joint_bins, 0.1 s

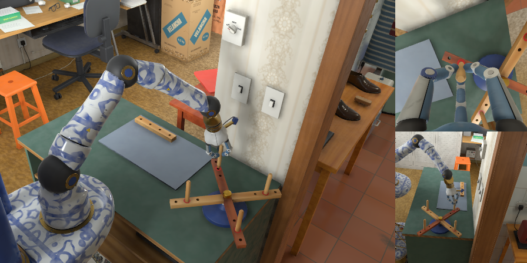R joints -4 44 -33 90 37 38 94, 622 -185 159, 29 -10 -95, -73 -67 -15, 11, tips 0 -14 146, 12 6 146, -11 6 146. Torso joints 579. Base. Camera -348 -728 1114, 65 44 -61, 61 -79 8

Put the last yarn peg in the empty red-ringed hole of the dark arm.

128 128 129 129 129 126 127 0 128 128 128 128 128 128 128 128 128 128 128 128 128
